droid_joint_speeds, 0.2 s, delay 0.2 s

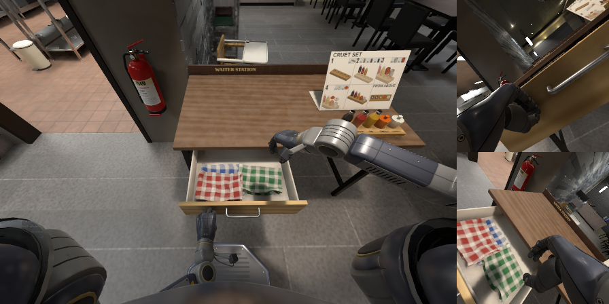R joints 67 79 -97 120 57 -58 35, 437 -180 963, 0 0 -100, 91 41 0, 32, tips 15 23 124, 24 71 126, 7 70 125, -10 40 66, -21 40 59. L joints -29 -27 -23 77 -110 -56 126, 303 68 704, 62 0 -78, -78 -1 -62, 0, tips 16 -40 124, 23 -49 125, 5 -45 123, -10 -41 60, -22 -40 54. Torso joints 600. Base. Head 0 54. Camera 101 -1 1452, 58 0 -81, 0 -100 0

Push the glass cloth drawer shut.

[0.00, 0.00, 0.00, 0.00, 0.00, 0.00, 0.00, 0.67, 0.000, 0.000, 0.000, 0.000, 0.000, 0.000, 0.000, 0.000, 0.000, 0.000, 0.000, 0.000, 0.000, 0.000, 0.000, -0.03, 0.24, 0.19, -0.16, -0.05, 0.13, 0.05, 1.00, 0.000, 0.000, 0.000, 0.000, 0.000, 0.000, 0.000, 0.000, 0.000, 0.000, 0.000, 0.000, 0.000, 0.000, 0.000, 0.000, 0.000, 0.000, 0.00, 0.00, 0.00]
